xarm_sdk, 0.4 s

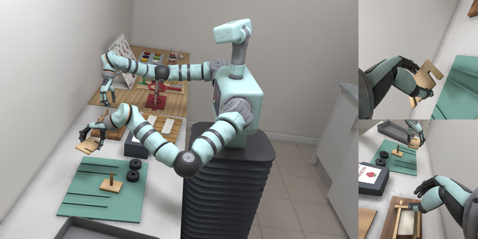R 588 -50 1041, -34 2 -94, 51 85 -17, 24, tips 13 21 105, 18 57 105, 3 57 105. L 609 276 1023, 29 21 -93, -91 36 -20, 55, tips 15 -3 104, 18 -70 106, 3 -70 106. Base. Camera 376 1251 1710, -8 -87 -48, -99 2 13
right.set_servo_cartesian([587.8, -49.7, 1040.9, -169.7, -17.4, 145.9])
right.set_gripper_position(251)
right.move_thumb(12.7, 20.7, 104.7)
right.move_index(17.9, 57.0, 104.9)
right.move_middle(3.0, 57.2, 105.0)
left.set_servo_cartesian([609.5, 276.4, 1022.5, -167.7, 17.0, -108.0])
left.set_gripper_position(576)
left.move_thumb(15.4, -3.1, 104.5)
left.move_index(18.1, -70.4, 105.7)
left.move_middle(3.2, -70.1, 105.8)
base.move(0.0, 0.0, 0.0)

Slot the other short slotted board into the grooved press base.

right.set_servo_cartesian([589.1, -49.6, 1075.2, -163.1, -24.2, 128.5])
right.move_thumb(12.6, 20.0, 104.7)
right.move_index(17.9, 56.9, 104.9)
right.move_middle(3.1, 57.2, 104.8)
left.set_servo_cartesian([596.9, 231.8, 1049.1, -164.1, 19.0, -113.9])
left.set_gripper_position(419)
left.move_thumb(14.9, -23.4, 102.8)
left.move_index(17.9, -58.7, 104.8)
left.move_middle(2.7, -60.5, 104.1)
base.move(-0.1, 0.0, 0.0)
